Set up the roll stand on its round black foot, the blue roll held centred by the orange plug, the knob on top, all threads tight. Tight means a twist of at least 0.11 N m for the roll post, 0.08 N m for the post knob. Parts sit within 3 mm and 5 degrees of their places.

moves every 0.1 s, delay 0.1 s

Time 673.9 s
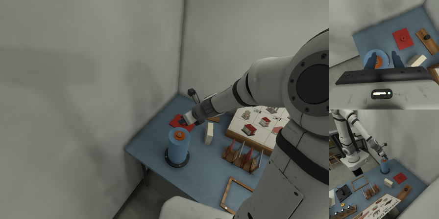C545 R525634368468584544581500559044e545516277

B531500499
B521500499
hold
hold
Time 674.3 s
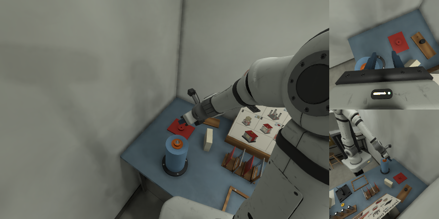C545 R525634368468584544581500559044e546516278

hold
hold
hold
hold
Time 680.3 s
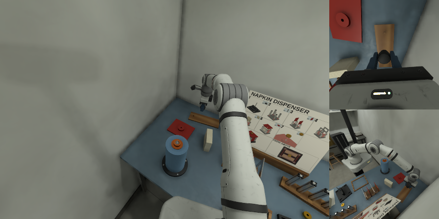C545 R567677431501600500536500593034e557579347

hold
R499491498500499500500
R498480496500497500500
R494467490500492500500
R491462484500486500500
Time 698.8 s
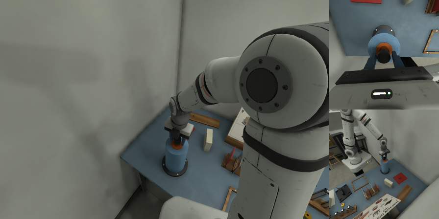C545 R516646345500600499596500471045e536518285

R501500500500464500500
R500500500500485500500
hold
R500499500500500500485
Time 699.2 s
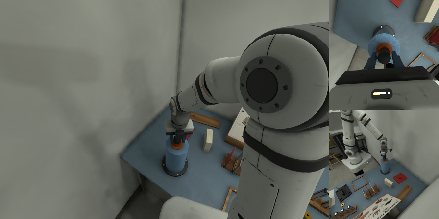C545 R516646345500600499600500503045e536518285

hold
hold
hold
hold
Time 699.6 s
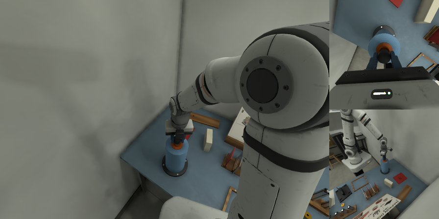C545 R516645345500600499600500503035e536518285

hold
R500500500500504500500
R500500500500522500500
R500500500500542500500
R500500500500553500500
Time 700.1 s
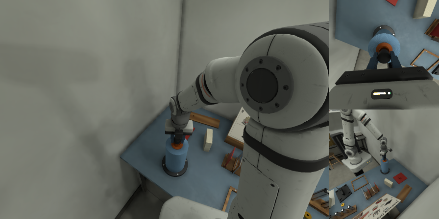C545 R516645345500600499599500484034e536518285

R500500500500556500500
R500500499500556500500
R500500499500556500500
R501500499500556500500
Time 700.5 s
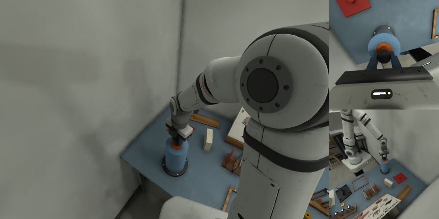C545 R516645345500600499559500419034e536518285

R501500499500556500500
R501500499500556500500
R501500499500556500500
R501500499500557500500
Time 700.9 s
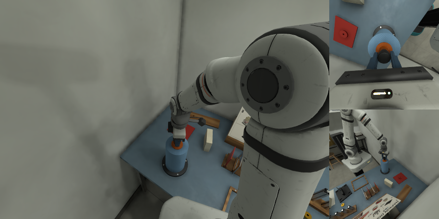C545 R516646346499600500485500401034e536518285

R501500498500557500500
R501500498500556500500
R501500498500556500500
R501500498500556500500
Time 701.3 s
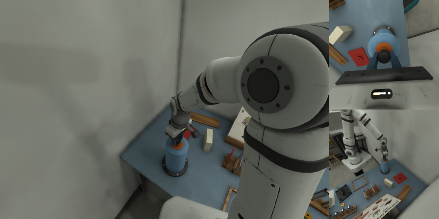C545 R516646346499600500420499441034e536518285

R501500498500556500500
R500501497500556500500
R500501497500556500500
R500501497499556500500
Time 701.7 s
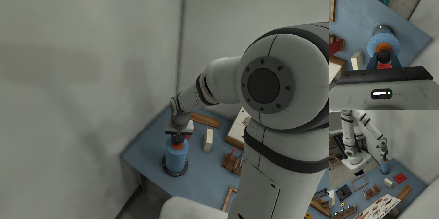C545 R516646346500600501401500515034e536518285

R500501497499556500500
R500501497500556501500
R499501498500556501500
R499501498500556501500
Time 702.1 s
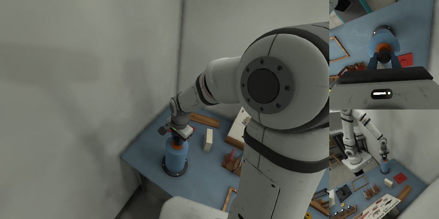C545 R516646346500600501440499580034e536518285

R499501498500556500500
R499501498500556500500
R499501498500556501500
R499501499500556501500
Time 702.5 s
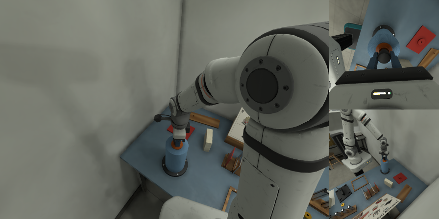C545 R516646346501600500524500597034e536518285

R499501499500555500500
R499501499500545500500
R499500499500534500500
R499500499500522500500
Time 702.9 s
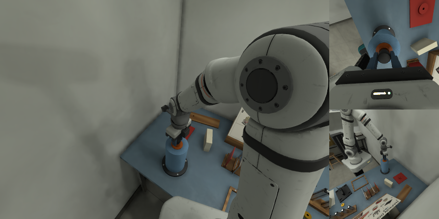C545 R516646345501600500574500567034e536519285

R499500500500514500510
hold
R500500500500502500500
hold
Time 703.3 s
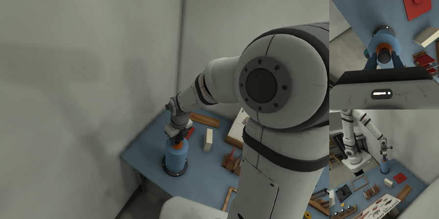C545 R516646345501600500585500553044e536519285

hold
R500500499
hold
hold
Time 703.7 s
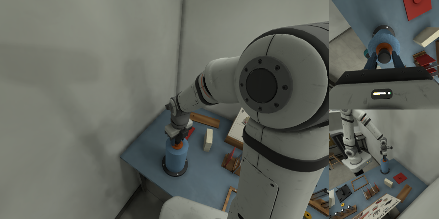C545 R516646345501600500585500553044e536519285

hold
R500500500500477500500
R500500500500455500500
R500500500500442500500
R500500500500442500500
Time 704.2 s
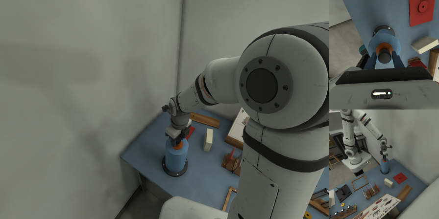C545 R516646345501600500565500576044e536518285

R500500501500442500500
R500500501500442500500
R500500500500441500500
R500500500500441500500
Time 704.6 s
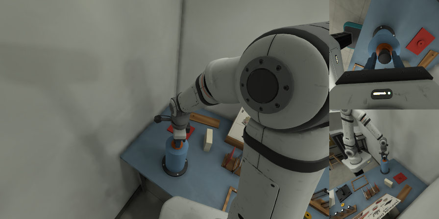C545 R516646345500600501490499600044e536518285

R500499500500441499500
R500499500500442499500
R499500500499442499500
R500500500499442500500
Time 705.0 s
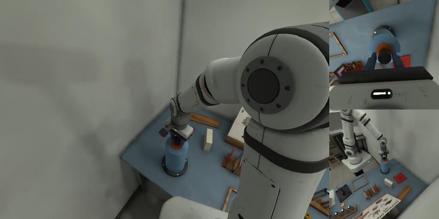C545 R516646345500600501415500553044e536518285

R500500500500441500500
R500500499500441500500
R500500499500441500500
R500500500500442500500
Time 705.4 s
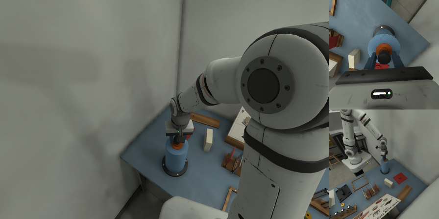C545 R516646345500600500401500484044e536518285

R500500501500442500500
R500499500500442499500
R500499500500441499500
R500500500500441500500
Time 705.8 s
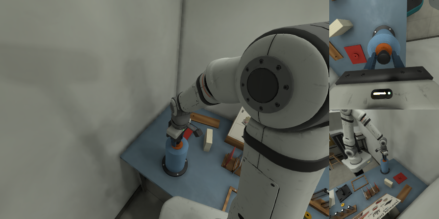C545 R516646345500600500453500412044e536518285

R500500500500442500500
R500500500500442500500
R500500499500441499500
R500500499500441499500
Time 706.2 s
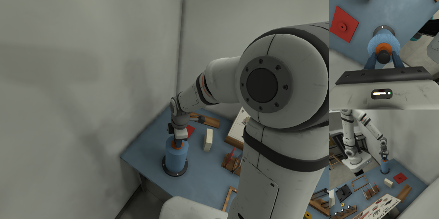C545 R516646345499600500522500402044e536519285

R500500500500442500500
R500500500500442500500
R501500500500442500500
R500500500500445500500
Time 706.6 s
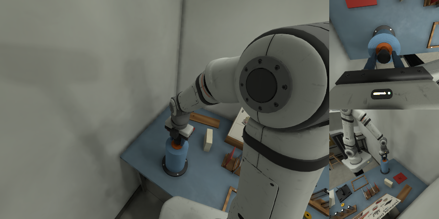C545 R516646345500600500586500449044e536519285

R500499500500464500500
R500500500500485500500
hold
R500500500500500500486
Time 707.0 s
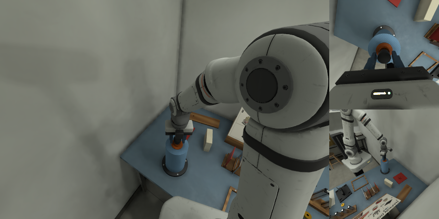C545 R516646345500600500600500499044e536519285

hold
hold
hold
hold
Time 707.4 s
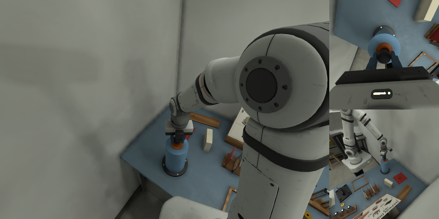C545 R516646345500600500600500499035e536519285

hold
R500500500500504500500
R500500500500522500500
R500500500500542500500
R500500500500553500500
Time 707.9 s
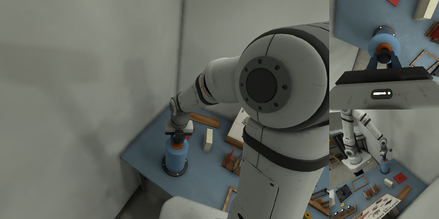C545 R516646345500600500598500480034e536519285

R500500499500555500500
R500500499500556500500
R500500499500556500500
R501500499500556500500
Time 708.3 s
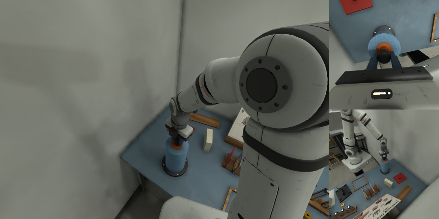C545 R516646345500600500564500423034e536519285

R501500499500556500500
R501500499500556500500
R501500499500556500500
R501500499500556500500
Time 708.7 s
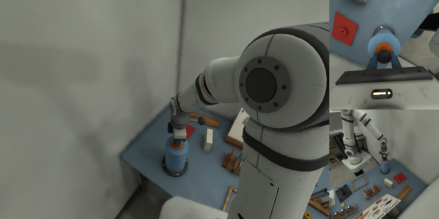C545 R516646346500600500482500402034e536519285

R501500498500556500500
R501500498500555500500
R501500498500555500500
R501500498500556500500
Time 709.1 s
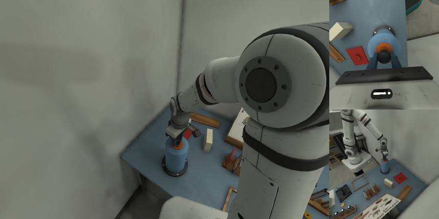C545 R516646346499600500418500442034e536519285

R501500498500556500500
R500500498500556500500
R500500497500556500500
R500500497500556500500
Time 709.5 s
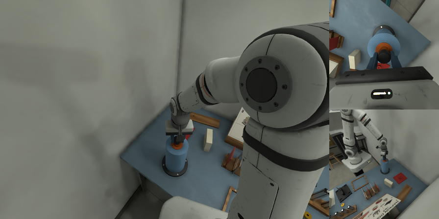C545 R516646346500600500400500507034e536519285

R500500497500556500500
R499500498500556500500
R499500498500555501500
R499500498500555501500
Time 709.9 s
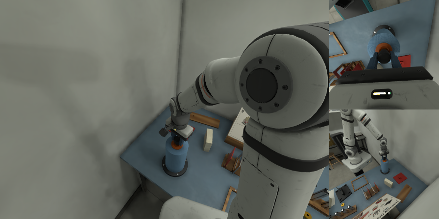C545 R516646346501600501442500581034e536519285

R499500498500556501500
R499500498500556500500
R499500498500556500500
R499500499500556500500
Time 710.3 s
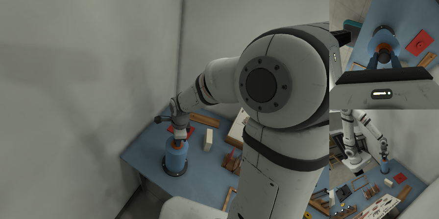C545 R516646345501600500515500599034e536519285

R499500499500554500500
R499500499500545500500
R499500499501533500500
R499500499501522500500
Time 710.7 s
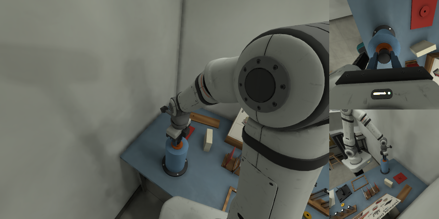C545 R516646345501600500570500571034e536519286

R499500500500514500510
hold
R500500500500502500500
hold
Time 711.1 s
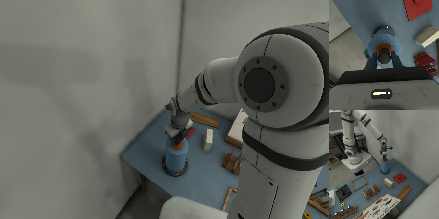C545 R516646345501600499585500553045e536519286

hold
hold
R500500500500477500500
R500500500500454500500
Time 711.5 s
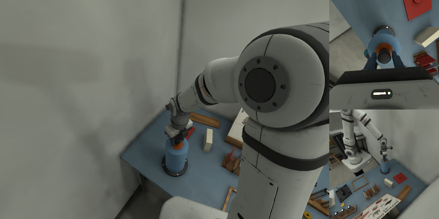C545 R516646345500600500584500554044e536519286

R500500500500442500500
R499499500500442500500
R500499500500442500500
R500500500500441500500
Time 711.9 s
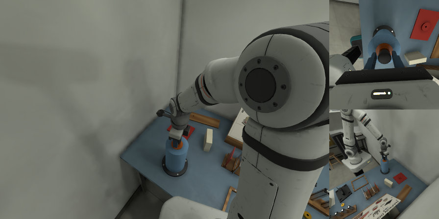C545 R516646345500600500531500595044e536519285

R500500500500441500500
R500500500500442500500
R500500500500442500500
R500500500500442499500
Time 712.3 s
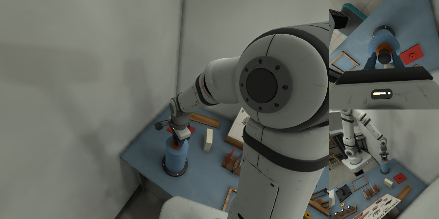C545 R516646345500600501452499587044e536519285

R500500500500441499500
R500500500500441500500
R500500500500442500500
R500499500500442500500
